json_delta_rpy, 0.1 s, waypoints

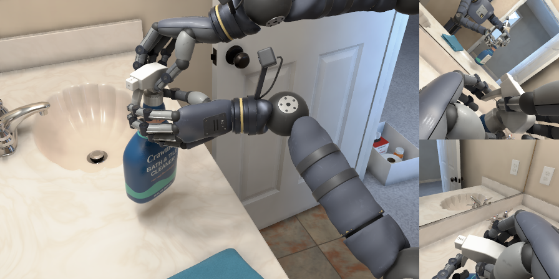R 761 152 307, 32 51 -80, 95 -21 24, 21, tips 15 27 124, 24 64 125, 4 63 125, -12 61 122, -27 58 109. L 756 159 268, 97 -24 -6, -24 -97 0, 60, tips 15 -16 124, 22 -90 125, 4 -92 126, -13 -76 122, -27 -80 110. Camera 415 702 663, 32 -73 -60, -92 -40 0

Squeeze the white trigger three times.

{"right": {"position": {"x": -2.4, "y": 0.0, "z": 2.2}, "rotation": {"roll": 0.1, "pitch": -0.2, "yaw": 0.0}, "grip": 0.07, "thumb": {"thumb_x": 4.0, "thumb_y": 43.7, "thumb_z": -22.2}, "index": {"index_x": -4.5, "index_y": -26.6, "index_z": -12.0}, "middle": {"middle_x": 0.7, "middle_y": -10.9, "middle_z": -5.1}, "ring": {"ring_x": 0.6, "ring_y": -8.0, "ring_z": -2.9}, "little": {"little_x": 0.2, "little_y": -0.1, "little_z": -0.1}}, "left": {"position": {"x": -1.8, "y": -0.1, "z": 1.2}, "rotation": {"roll": 0.0, "pitch": -0.1, "yaw": 0.0}, "grip": 0.01, "thumb": {"thumb_x": 4.1, "thumb_y": -41.9, "thumb_z": -14.1}, "index": {"index_x": -1.4, "index_y": 32.5, "index_z": -3.8}, "middle": {"middle_x": 0.0, "middle_y": 15.1, "middle_z": -2.2}, "ring": {"ring_x": 0.0, "ring_y": -6.9, "ring_z": -0.1}, "little": {"little_x": 0.2, "little_y": -5.4, "little_z": -0.4}}}
